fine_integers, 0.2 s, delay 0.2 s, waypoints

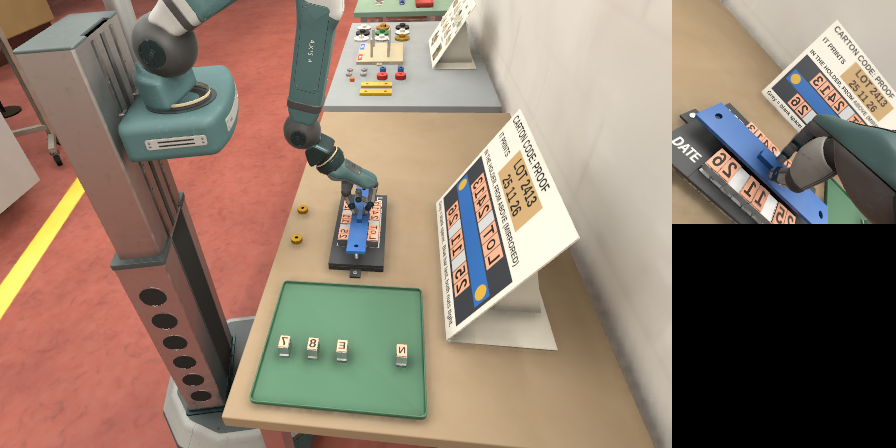R 408 -77 70, 0 -4 -100, 98 -20 1, 1, tips 15 35 124, 16 57 125, 7 45 63. Base. Camera 296 -849 671, 5 77 -63, 99 -11 -5
40823,-7703,7026,24103,19670,-410,66,1537,3530,12426,1595,5703,12513,654,4489,6294,0,0,0

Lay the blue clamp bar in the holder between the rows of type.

40823,-7703,6426,24096,19666,-423,0,1670,4852,11984,1802,4463,12039,650,4494,6289,88,0,-3
